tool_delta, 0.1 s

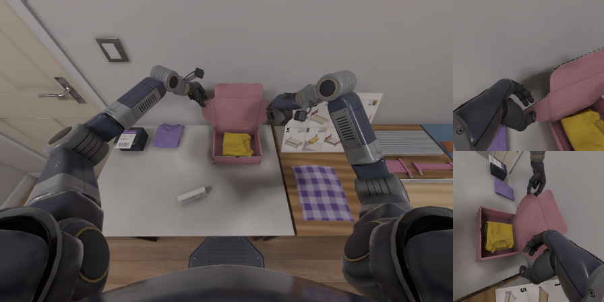R 199 444 442, 9 99 11, -76 0 65, 29, tips 15 25 124, 24 69 126, 6 69 125, -10 40 66, -21 39 59. L -104 474 584, 38 93 0, 0 0 -100, 17, tips 16 -32 123, 24 -64 124, 6 -65 124, -10 -40 65, -21 -39 58. Base. Head 0 56. Camera 1487, 0 83 56, 100 0 0

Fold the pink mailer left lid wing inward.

R500500500500500500501t500501500i500500500m500500500r500500500l500500500 L500500505501500500507t500505501i500498501m500498501r500500501l500500502 B500500500
